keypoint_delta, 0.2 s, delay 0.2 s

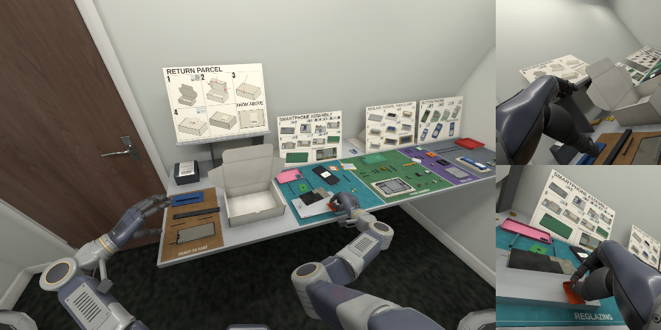R 390 625 477, -17 80 57, 9 -57 82, 0, tips 13 35 125, 18 44 122, 7 45 63, -10 43 56, -22 42 51. L -282 488 310, 51 57 65, -35 82 -45, 96, tips 15 12 123, 21 -106 124, 4 -106 125, -13 -107 122, -28 -104 102. Base. Head 0 40. Camera 663, 0 65 76, 100 0 0

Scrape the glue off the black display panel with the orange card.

R507489478498502496499497503t506521493i503485491m500500500r500500500l500500500 L500500500 B500500500 E500500
